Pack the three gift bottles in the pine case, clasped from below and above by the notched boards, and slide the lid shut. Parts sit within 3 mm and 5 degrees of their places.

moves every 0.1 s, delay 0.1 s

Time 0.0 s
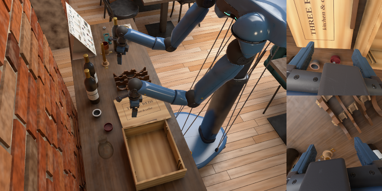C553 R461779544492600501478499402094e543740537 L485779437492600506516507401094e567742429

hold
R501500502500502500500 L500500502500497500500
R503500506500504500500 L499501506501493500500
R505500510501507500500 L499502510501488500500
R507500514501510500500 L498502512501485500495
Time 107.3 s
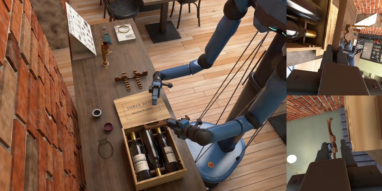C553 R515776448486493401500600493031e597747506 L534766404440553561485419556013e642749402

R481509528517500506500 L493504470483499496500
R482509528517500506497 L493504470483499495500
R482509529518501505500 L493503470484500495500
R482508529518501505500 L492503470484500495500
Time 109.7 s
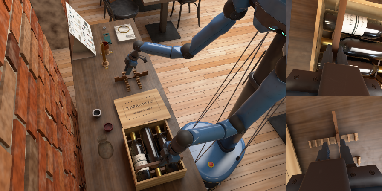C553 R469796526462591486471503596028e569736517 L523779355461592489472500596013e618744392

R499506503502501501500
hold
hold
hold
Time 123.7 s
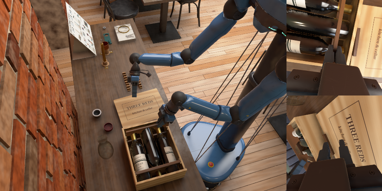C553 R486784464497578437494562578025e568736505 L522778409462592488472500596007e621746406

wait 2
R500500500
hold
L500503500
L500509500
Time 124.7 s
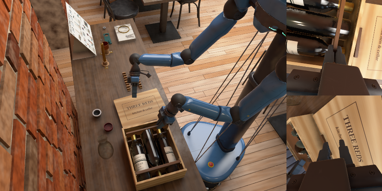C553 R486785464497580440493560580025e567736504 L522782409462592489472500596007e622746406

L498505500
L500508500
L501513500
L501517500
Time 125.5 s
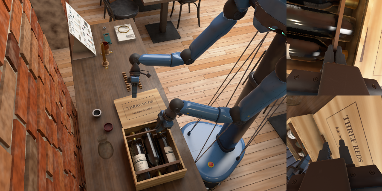C553 R485785464497580440493560580025e567736504 L521793408462592489472500596007e623746406

L501507500
L501501500
L500500500
L500500500
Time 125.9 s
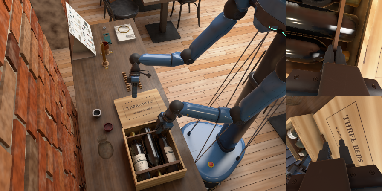C553 R486785464497580440493560580025e567736504 L521796408461592489472500596007e623746406

hold
hold
L500500500500500500518
hold
hold
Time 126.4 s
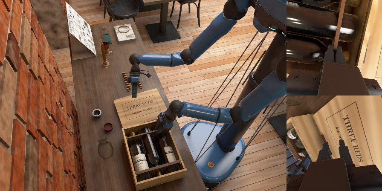C553 R486785464497580440493560580025e567736504 L521796408461592489472500596007e623746406

hold
R500499501501500500500 L500498500
R498493504503500500500 L500489500
R495485507504500501500 L500479500
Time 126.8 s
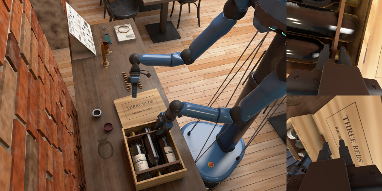C553 R485785465497581441493559581025e567736504 L521795408462592489472500596025e623746406

R493477511507501502500 L499468500
R492472514509501502500 L499461500
R492471514509501502500 L499456500
R493474513508501502500 L500455500
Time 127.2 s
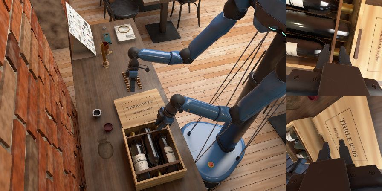C553 R482774470494586450492549587025e565734504 L521780408461592489472500596025e621746406

R496480510506501501500 L500457500
R497485507505500501500 L500463499
R498492504 L500472499
L500481500
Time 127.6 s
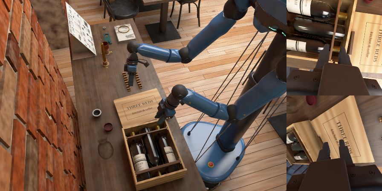C553 R480766474491590458492541591025e563733503 L520763408461591489472500596025e615744407

L500490500
hold
L500499500
hold
B499500501
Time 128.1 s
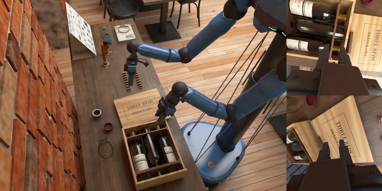C553 R480766474491590458492541591025e563732503 L520759408461592489472500596025e613743407

B494504509
B483511524
R503498498 B471518539
B463523550
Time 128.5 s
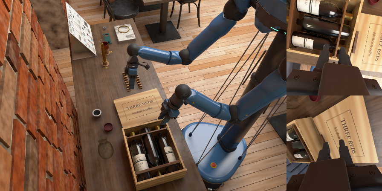C553 R483767465494590457488542590025e565732499 L527760401463592486467501594025e619743405

B459526556
B459525555
B464522550
B473517539
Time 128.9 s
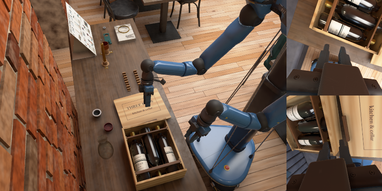C553 R509765431500591458473541587025e580732481 L562759376464592481452499588025e648743396

B484510523
hold
hold
hold
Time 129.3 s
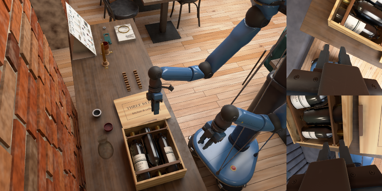C553 R516765422503590457468541585025e587732473 L573758370466591479447500585025e662743393

hold
hold
hold
hold
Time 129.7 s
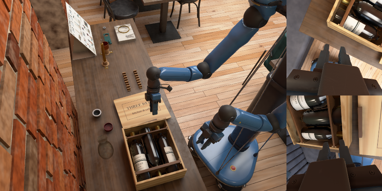C553 R515766422503590457468541585025e587732473 L572759370466592479447500585025e661743393

hold
hold
hold
R498508504502500501500
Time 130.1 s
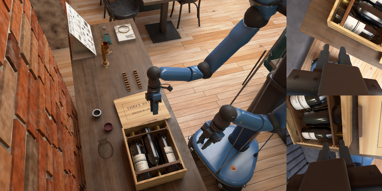C553 R515766422503590457468541585025e587732473 L572759370466592479447500585025e662743393

R496516510503500502500
R493526516505500503500
R489533520507501503500
R487538522508501504500
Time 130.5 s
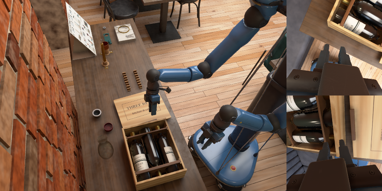C553 R513775427500593463467535588025e588733474 L572759370466592479447500585025e662743393

R487540520508501504500
R491539513507500504500
R495534505506500504500
R498526499504500503500
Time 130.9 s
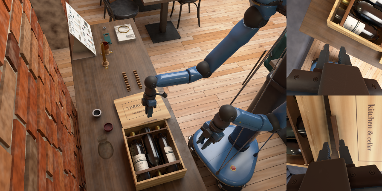C553 R508792434495596473466524591025e587733474 L572759370466592479447500585025e662743393

R499518497
R500509498
hold
hold
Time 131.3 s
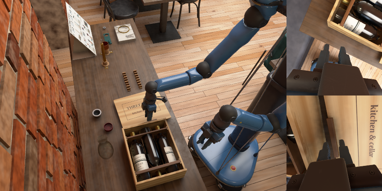C553 R508799433493597475465521591025e587732473 L572759370466592479447500585025e662743393

hold
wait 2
R501499500
hold
hold
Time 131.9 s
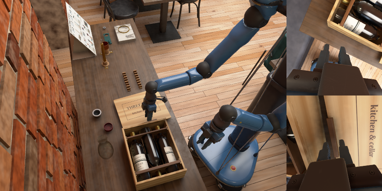C553 R508799433493597475465521591025e587733473 L572759370466592479447500585025e662743393

hold
R500509497
R500518495
R500518495
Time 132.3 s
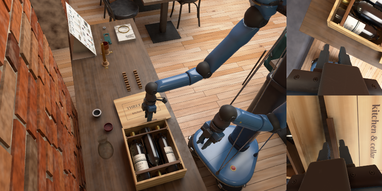C553 R508802432493597475465521591025e587732473 L572759370466592479447500585025e662743393

R499513496500501501500
R499510498
R499507501
R498503504501500503500
